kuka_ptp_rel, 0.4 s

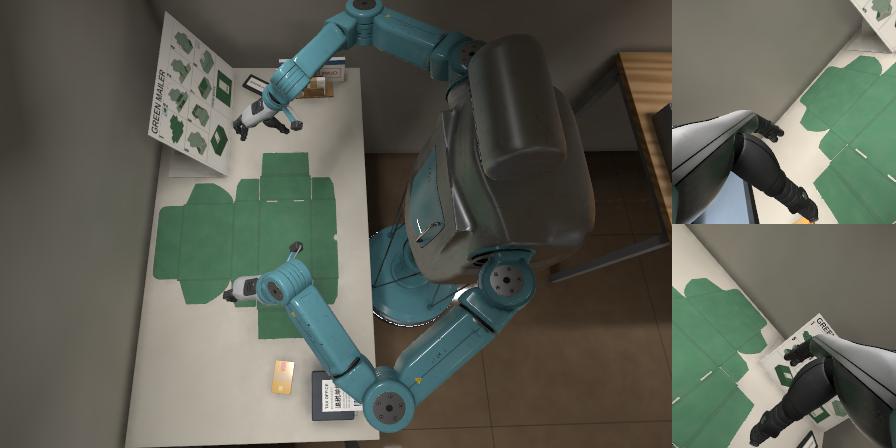R joints 77 45 -70 104 53 -83 50, 534 -215 265, -9 -7 -99, 99 6 -9, 96, tips 15 -12 123, 21 106 124, 4 106 125. L joints 74 44 -65 104 52 -85 49, 533 216 265, -9 7 -99, -99 6 9, 96, tips 15 12 123, 21 -106 124, 4 -106 125. Torso joints 383. Base. Camera 383 363 1218, -3 -32 -95, -100 3 3

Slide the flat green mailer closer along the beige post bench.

R: PTP_REL {A1 -7.79, A2 -2.93, A3 -5.17, A4 -7.12, A5 -8.41, A6 7.41, A7 2.99}
L: PTP_REL {A1 -8.50, A2 -2.54, A3 -4.34, A4 -6.78, A5 -9.10, A6 7.54, A7 2.63}
SET_torso({t1 1.0})
